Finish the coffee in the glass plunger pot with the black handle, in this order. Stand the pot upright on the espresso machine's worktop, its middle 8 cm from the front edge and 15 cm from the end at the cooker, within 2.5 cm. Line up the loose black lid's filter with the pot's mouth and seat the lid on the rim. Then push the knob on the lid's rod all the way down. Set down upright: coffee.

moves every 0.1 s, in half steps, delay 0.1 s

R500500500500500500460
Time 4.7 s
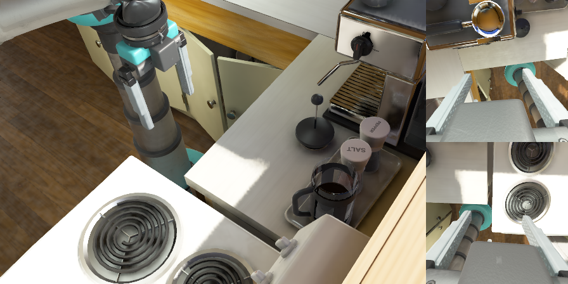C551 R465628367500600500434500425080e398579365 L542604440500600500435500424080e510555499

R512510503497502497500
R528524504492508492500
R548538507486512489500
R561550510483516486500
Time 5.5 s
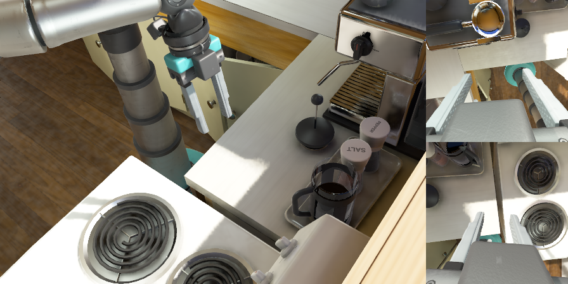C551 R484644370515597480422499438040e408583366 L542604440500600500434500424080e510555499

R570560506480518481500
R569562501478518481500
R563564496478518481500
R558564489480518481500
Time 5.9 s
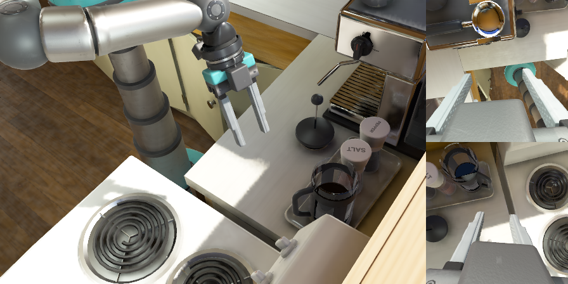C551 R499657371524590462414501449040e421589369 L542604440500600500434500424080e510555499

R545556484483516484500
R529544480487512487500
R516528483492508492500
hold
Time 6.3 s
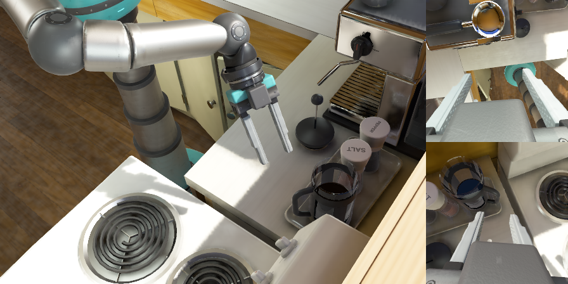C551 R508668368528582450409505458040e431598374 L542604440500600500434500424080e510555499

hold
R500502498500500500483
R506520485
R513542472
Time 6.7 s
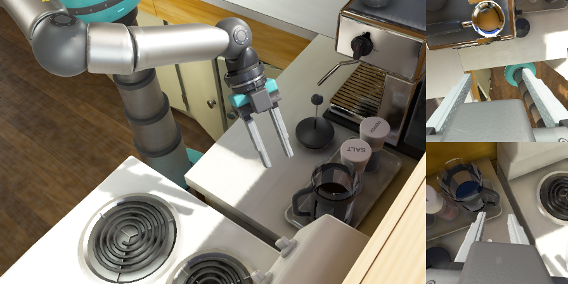C551 R508669367528581449409506459030e432599375 L542604440500600500434500424080e510555499

R519556463
R521560464
R517552469
R514540474
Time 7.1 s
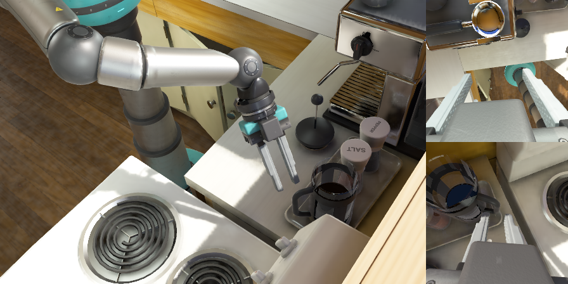C551 R512681359528581449409505459023e434606377 L542604440500600500434500424080e510555499

R513532478
R511532480
R511530480
R510526484
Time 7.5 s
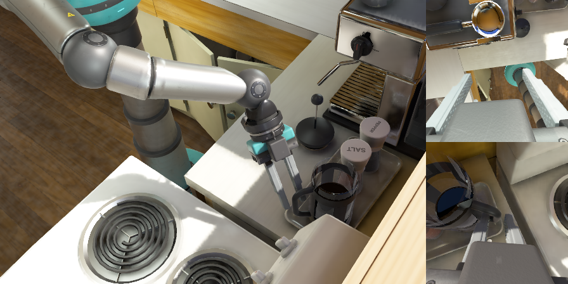C551 R515689354528581449409505459023e437611381 L542604440500600500434500424080e510555499

R506514491
R502504498
hold
hold
R498500498500500500477
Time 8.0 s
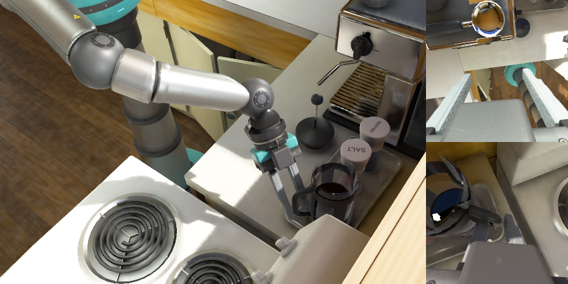C551 R516691353528581449409505459023e438614383 L542604440500600500434500424080e510555499

hold
R500500500
hold
hold
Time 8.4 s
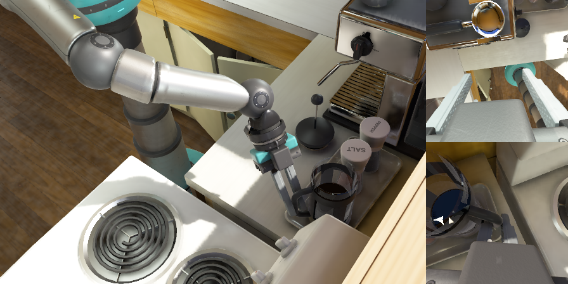C551 R516691352528581449409505459012e438614382 L542604440500600500434500424080e510555499

hold
R500494500
R500482500
R498464502
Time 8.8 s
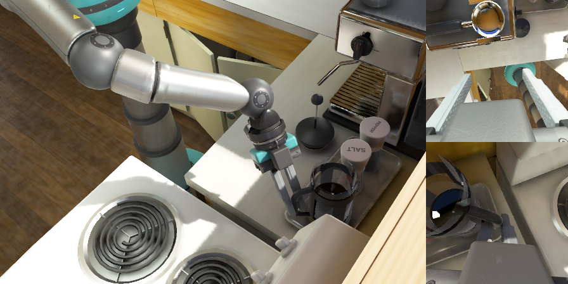C551 R516691352527582449409505459012e438614382 L542604440500600500434500424080e510555499

R494444509
R476444523
R453460543
R438480558
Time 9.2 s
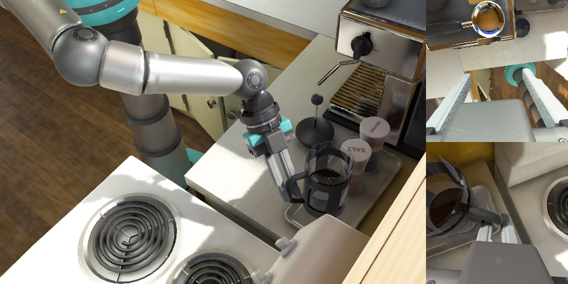C551 R512681356527581449409505459012e435608378 L542604440500600500434500424080e510555499

R432490563
R435496567e471488481
R439498570e484494490
R443500577e493502496
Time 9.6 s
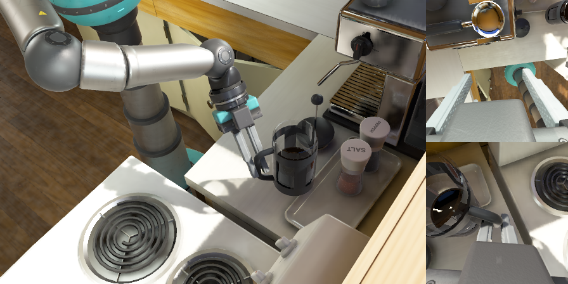C551 R498680370528581449409505458012e427604372 L542604440500600500434500424080e510555499

R447502580e498508500
R453502582e509510506
R457502582e518512512
R461506579
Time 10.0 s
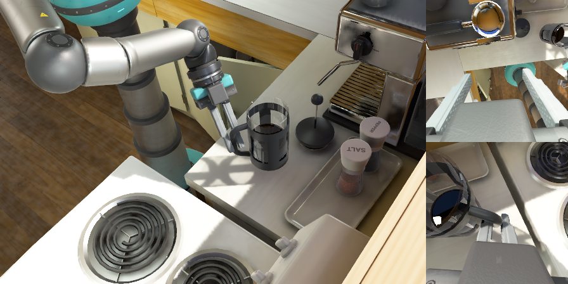C551 R487680386527581449409505459012e427605372 L542604440500600500434500424080e510556499

R466514570
R474520551
R485522529
R494516515
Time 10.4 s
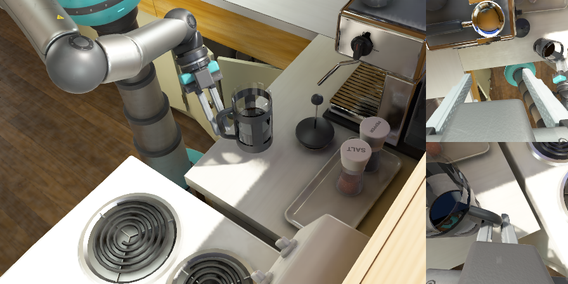C551 R480684399527581449409504459012e432609376 L542604440500600500434500424080e510555499

R499506506501500496500
hold
hold
hold
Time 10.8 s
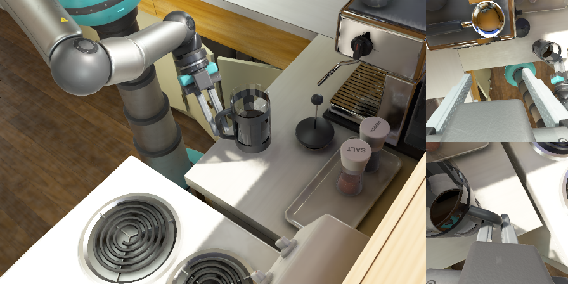C551 R480686401528581449409505459012e432611377 L542604440500600500434500424080e510555499

R502508500
R500520500
R500524502
R500522500
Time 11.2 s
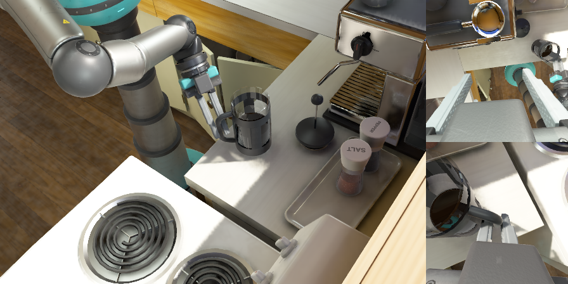C551 R480689400528581449409505459012e432613378 L542604440500600500434500424080e510555499

R500518502501500496500
R500510500
R500504500
R500500500
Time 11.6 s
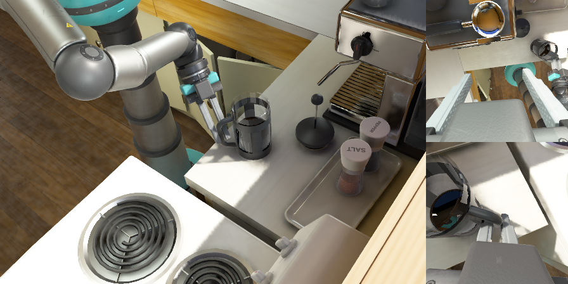C551 R480693400529581449409506459012e432615378 L542604440500600500434500424080e510555499

hold
hold
R500502500500500500515
hold
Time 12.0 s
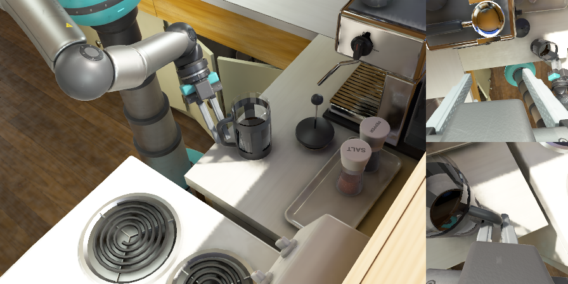C551 R480693400529581449409506459012e432615378 L542604440500600500434500424080e510555499

hold
hold
R496492507
R490474518
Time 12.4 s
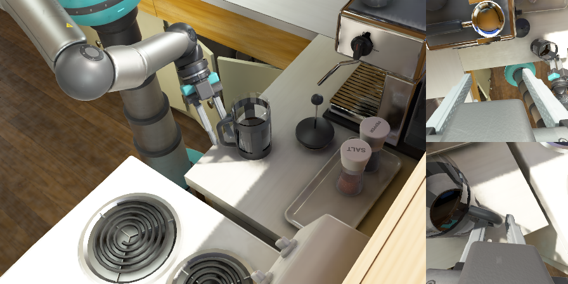C551 R480693400529581449409506459027e432615378 L542604440500600500434500424080e510555499

R485450529
R479430536
R482416533500496502500e522440503
R489412522501488504500e513424497
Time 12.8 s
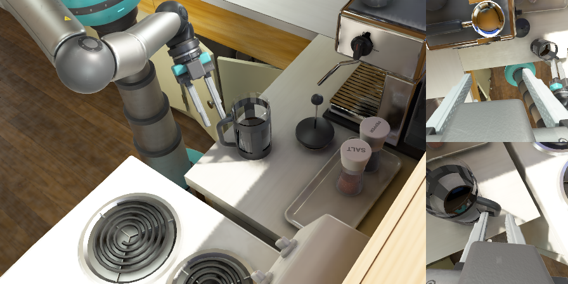C551 R476681407529581449409506458027e434612379 L542604440500600500434500424080e510555499

R506416512503478507500e495424487
R524424503504470509500
R545440500504466509500
R568464499504464509500
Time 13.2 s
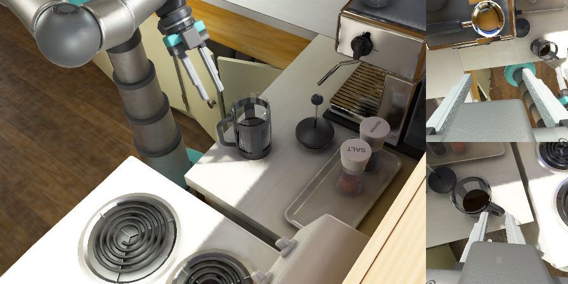C551 R479664409533584457418503443027e434596376 L542604440500600500434500424080e510555499

R582484498504464509500
R587496497506464510500
R586500499506464510500
R586502499504464509500
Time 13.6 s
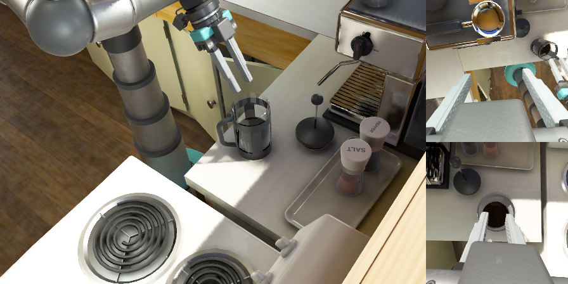C551 R496660409536588469436500423027e433590376 L542604440500600500434500424080e510555499

R586502499504464509500
R584502499504464509500
R582506498504464509500
R582512498504464509500
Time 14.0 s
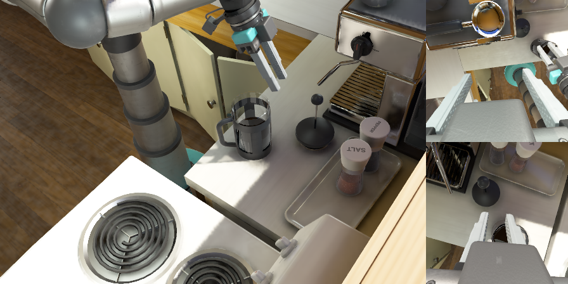C551 R514661409536591482458499409027e439591380 L542604440500600500434500424080e510555499

R572518498505466507500
R552526497503474505500
R529524498502482502500
R511512498
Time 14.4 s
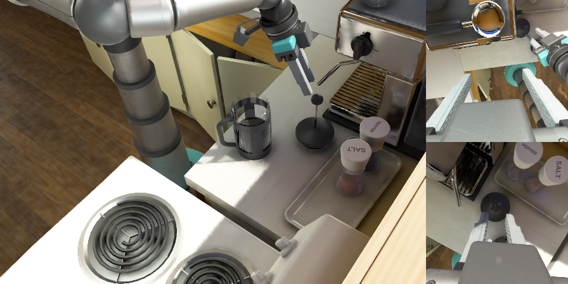C551 R528665409533594492478500402027e446596388 L542604440500600500434500424080e510555499

R502502498
hold
hold
R504514499500500500516
R511528498
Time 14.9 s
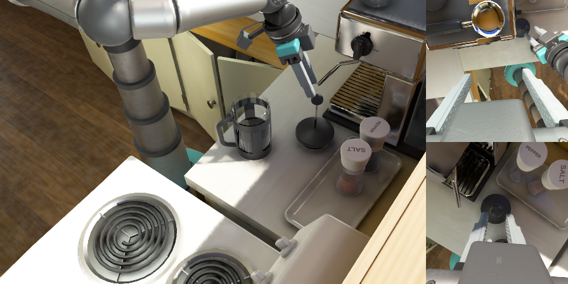C551 R529666409534594493481500402027e447597388 L542604440500600500434500424080e510555499

R515538497
R515540497
R513534499
R508524500
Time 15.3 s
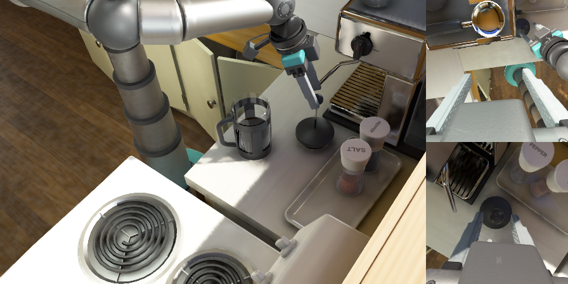C551 R531673408534594493481500402043e449602391 L542604440500600500434500424080e510555499

R504512499
hold
hold
hold
